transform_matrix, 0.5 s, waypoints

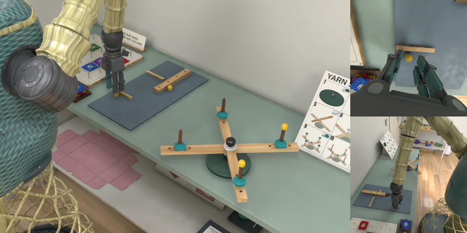R 566 82 59, -1 0 -100, -21 -98 0, 36. Base. Camera -489 -1147 1109, 61 52 -60, 66 -75 2
matrix: 0.979 -0.206 -0.007 0.566 -0.206 -0.979 -0.003 0.082 -0.007 0.004 -1.000 0.059; gripper: 0.036
base: 0.000 0.000 0.000

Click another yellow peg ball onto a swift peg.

matrix: 1.000 0.009 -0.008 0.566 0.009 -1.000 -0.004 0.082 -0.008 0.004 -1.000 0.031; gripper: 0.033
